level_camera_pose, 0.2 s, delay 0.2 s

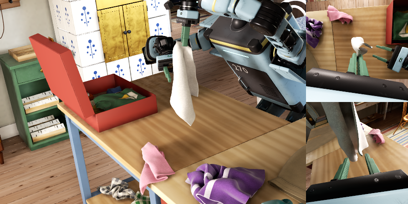R 25 601 1709, 16 45 -88, -98 0 -18, 45. L 68 436 1618, -20 96 -17, -26 11 96, 5. Base. Camera 791, -4 38 93, 99 11 0
R506650677516545412402500482045 L517609655480596483474511596005 B500500500

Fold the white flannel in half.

R507653672516545412402500482045 L517609655480596483474511596000
